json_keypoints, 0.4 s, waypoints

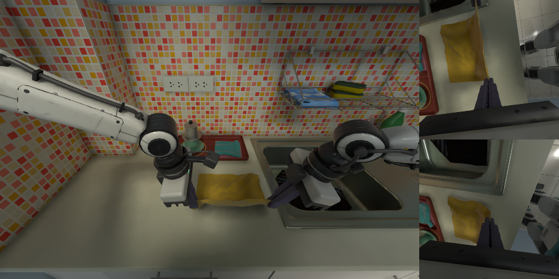R 414 -183 96, 14 30 -94, -99 4 -14, 2. L 413 47 96, 13 -16 -98, -99 1 -13, 2. Base. Head 0 34. Camera 159 0 492, 82 0 -57, 0 -100 0
{"right": {"points": [396.6, -218.0, 209.5, 424.7, -183.1, 97.7, 403.1, -182.1, 94.7]}, "left": {"points": [397.9, 65.6, 214.0, 402.3, 46.8, 95.0, 423.9, 46.6, 97.8]}, "base": [0.0, 0.0, 0.000], "head": [0.001, 0.601]}

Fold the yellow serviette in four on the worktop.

{"right": {"points": [366.1, -219.9, 186.0, 390.9, -185.0, 73.3, 368.1, -183.9, 70.9]}, "left": {"points": [368.1, 64.0, 190.8, 367.8, 46.0, 71.6, 390.1, 45.1, 73.8]}, "base": [0.0, -0.1, 0.000], "head": [0.001, 0.603]}
